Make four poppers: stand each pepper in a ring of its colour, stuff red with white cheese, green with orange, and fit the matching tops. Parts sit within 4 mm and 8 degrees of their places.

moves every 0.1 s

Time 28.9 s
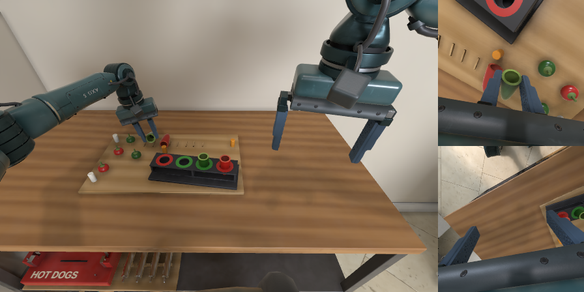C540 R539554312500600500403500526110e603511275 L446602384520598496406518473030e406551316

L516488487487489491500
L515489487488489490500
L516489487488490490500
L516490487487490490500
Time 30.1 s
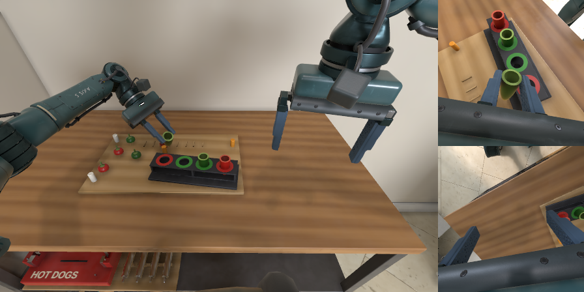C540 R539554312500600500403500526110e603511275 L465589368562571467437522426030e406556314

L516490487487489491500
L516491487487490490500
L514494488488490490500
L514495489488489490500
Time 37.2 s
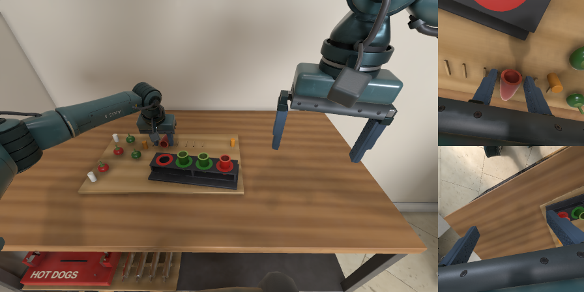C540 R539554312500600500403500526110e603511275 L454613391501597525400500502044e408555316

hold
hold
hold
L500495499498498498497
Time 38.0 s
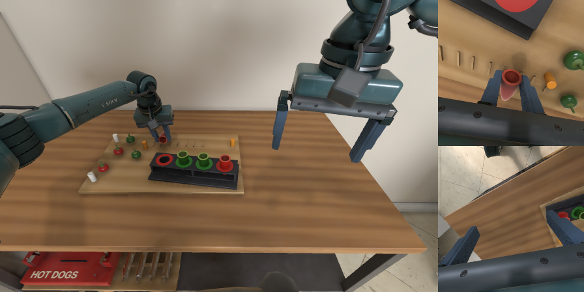C540 R539554312500600500403500526110e603511275 L454606389508599514401509492030e409553317

L503485491487489491500
L503487490487490491500
L503488490487490491500
L503489489487489491500
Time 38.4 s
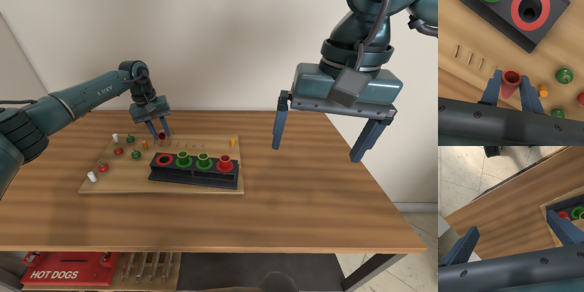C540 R539554312500600500403500526110e603511275 L455600385520598497405518475030e411551318

L503490489487489490500
L503491489487489490500
L503491489487489491500
L503491488488490491500
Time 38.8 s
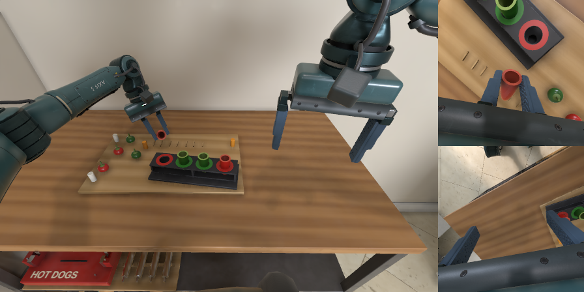C540 R539554312500600500403500526110e603511275 L457596380534592483413524456030e412552318

L503492488488490491500
L503493488487489491500
L503493488487489491500
L503493489487489491500
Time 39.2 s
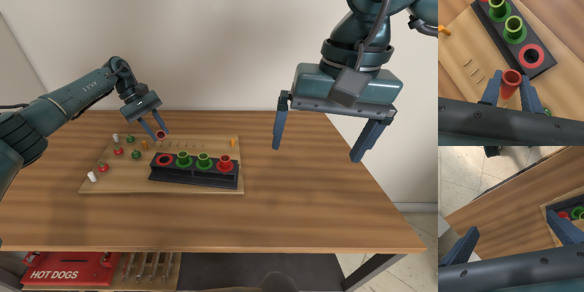C540 R539554312500600500403500526110e603511275 L458593376547584474423525441030e410553317

L503492488487490490500
L503493488487490490500
L503493488487489491500
L504493488487489491500
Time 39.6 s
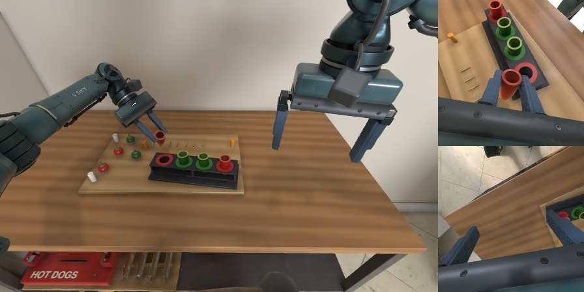C540 R539554312500600500403500526110e603511275 L459590371562571467436522427030e406556314

L503493489487489491500
L504493489488490490500
L503494489488490490500
L503495489487489490500
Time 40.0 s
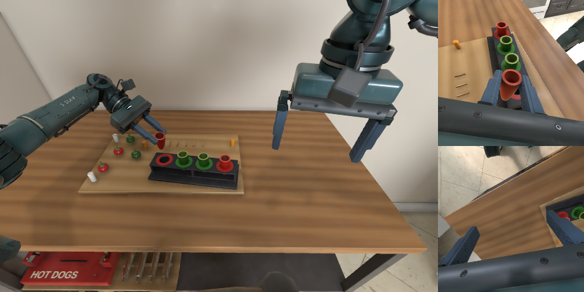C540 R539554312500600500403500526110e603511275 L460587365577554466452514413030e401560310

L503496489487489491500
L503498490488490491500e486505487
L502500492489492492500
L501501495492494495500
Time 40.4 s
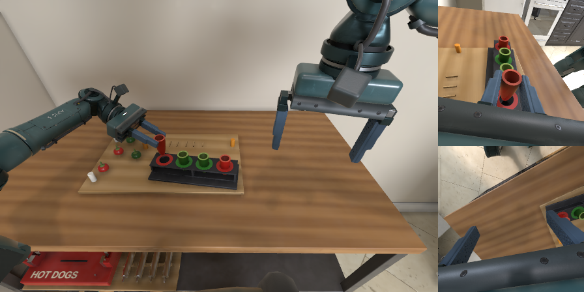C540 R539554312500600500403500526110e603511275 L461586361587538469466502406030e395562304

hold
hold
hold
L501509500
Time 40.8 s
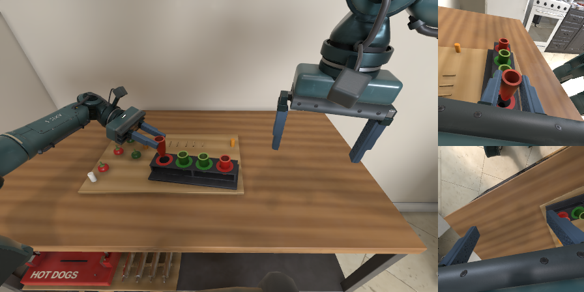C540 R539554312500600500403500526110e603511275 L461586360589535470468500405030e394563303

L501518500
L501523499
L500521500
L500519499
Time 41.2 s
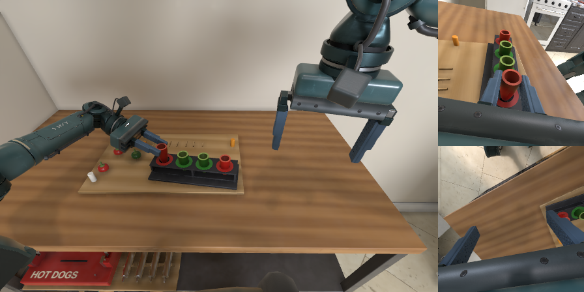C540 R539554312500600500403500526110e603511275 L462594360589535470468500405030e396566303

L500516500
L499511500
hold
hold
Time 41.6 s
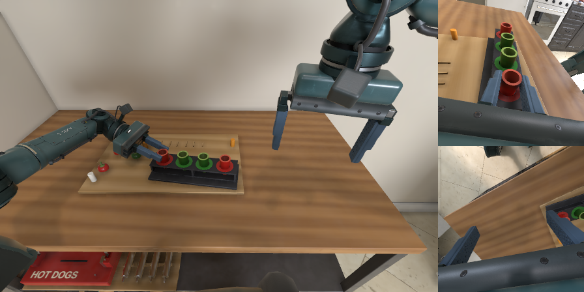C540 R539554312500600500403500526110e603511275 L462599361589535470468500405030e397567304

L500501500500500500510
hold
hold
hold
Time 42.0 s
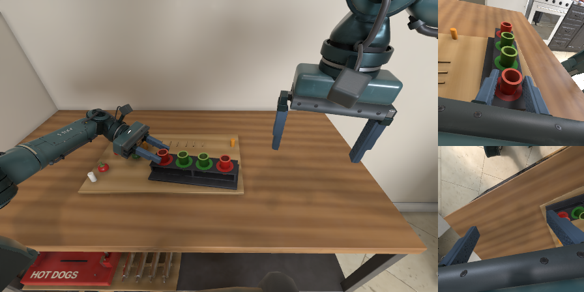C540 R539554312500600500403500526110e603511275 L462599360589535470468500405040e397568304

L500497500501500501500
L500487500503502504500
L499475500506505509500
L497468500509507512500
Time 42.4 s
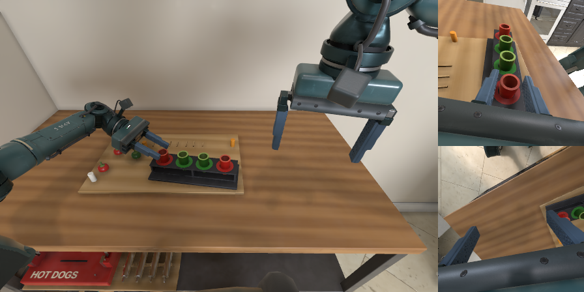C540 R539554312500600500403500526110e603511275 L462596360587539469466501406040e396564304

L494469499510508514500
L488475498510508514500
L483482497510508515500
L477490496510508515500
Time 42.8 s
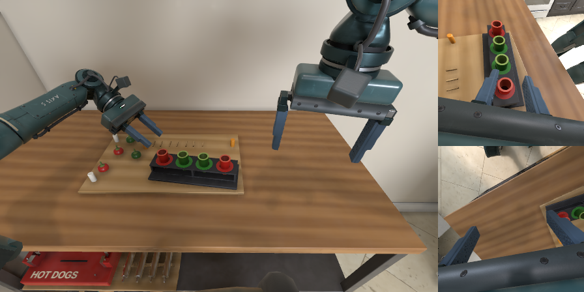C540 R539554312500600500403500526110e603511275 L457584360571563468454508412040e394556305

L473497494511509515500
L468505493511509515500
L464510493510509515500
L461514493510508515500
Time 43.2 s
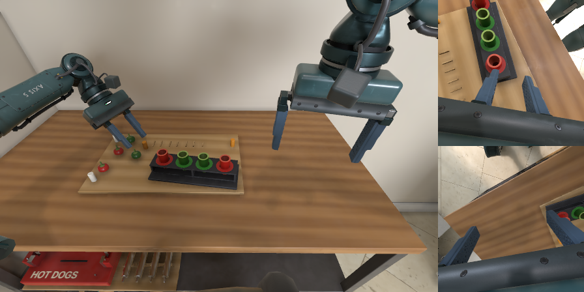C540 R539554312500600500403500526110e603511275 L444585357552581473442510419040e389551302

L460515492510508515500
L460516491510509515500
L460516492510509515500
L460516492511509515500
